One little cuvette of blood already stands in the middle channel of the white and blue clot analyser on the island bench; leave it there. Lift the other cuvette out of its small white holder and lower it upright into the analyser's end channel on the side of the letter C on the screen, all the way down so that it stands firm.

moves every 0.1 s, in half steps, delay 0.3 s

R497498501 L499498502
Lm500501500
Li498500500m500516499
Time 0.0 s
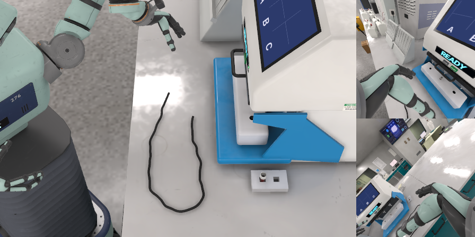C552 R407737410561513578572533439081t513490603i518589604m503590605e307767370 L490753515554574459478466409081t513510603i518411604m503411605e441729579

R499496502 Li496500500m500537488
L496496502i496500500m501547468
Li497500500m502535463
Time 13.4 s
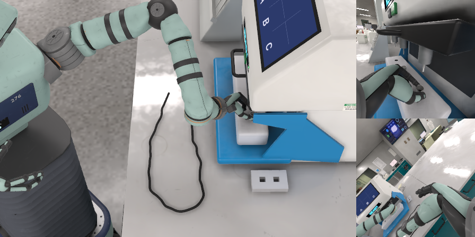C552 R408737410561513578572533439081t513490603i518589604m503590605e307767370 L543808493574566485480500402007t513476605i513450605m505464561e478745535

hold
Lt500499500i500501500
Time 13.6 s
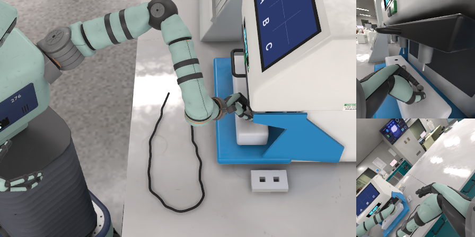C552 R408737410561513578572533439081t513490603i518589604m503590605e307767370 L543808493574566485480500402007t513476605i513451605m505464561e478745535

Lt500501500i500501500
Li500499500
Lt500502500i500498500
Lt500502500i500497500
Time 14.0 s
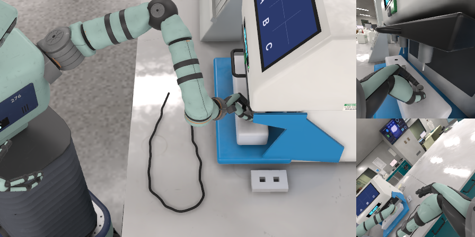C552 R408737410561513578572533439081t513490603i518589604m503590605e307767370 L543808493574566485480500402007t513477605i513450606m505464561e478745535

Lt500503500i499496500
Lt500505500i499491500m500500501
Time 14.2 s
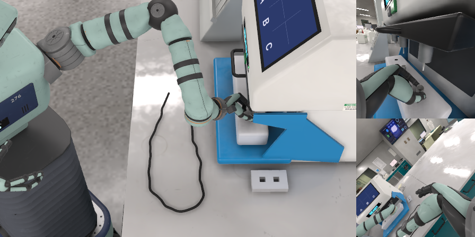C552 R408737410561513578572533439081t513490603i518589604m503590605e307767370 L543808493574566485480500402008t513477605i513450606m505464561e478745535

Lt500503500
Lt500501500m500500501
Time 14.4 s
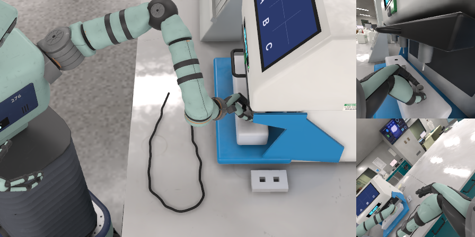C552 R408737410561513578572533439081t513490603i518589604m503590605e307767370 L543808493574566485480500402010t513479605i513449606m505464561e478745535

Li500498500m500500501
hold
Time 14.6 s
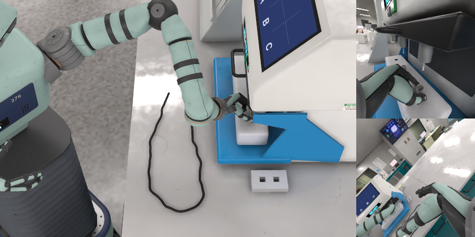C552 R408737410561513578572533439081t513490603i518589604m503590605e307767370 L543808493574566485480500402015t513481605i513444606m505464561e478745535

hold
L492490502
